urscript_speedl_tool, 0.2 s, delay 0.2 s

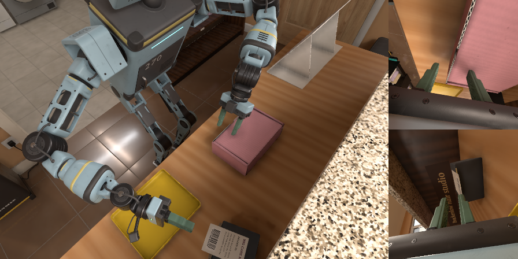R -62 687 169, 91 15 -38, -14 99 4, 22. L 74 703 525, -32 88 -36, 74 -1 -68, 57. Base. Camera 1590, -6 80 59, 100 7 0

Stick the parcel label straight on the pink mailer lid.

speedl(in_tool([0.000, 0.000, 0.000, 0.00, 0.00, 0.00]), a=5) # right
rq_move(205) # right
speedl(in_tool([-0.034, 0.037, -0.164, 0.03, 0.12, 0.66]), a=5) # left
rq_move(135) # left
set_base([0.000, 0.000, 0.00])
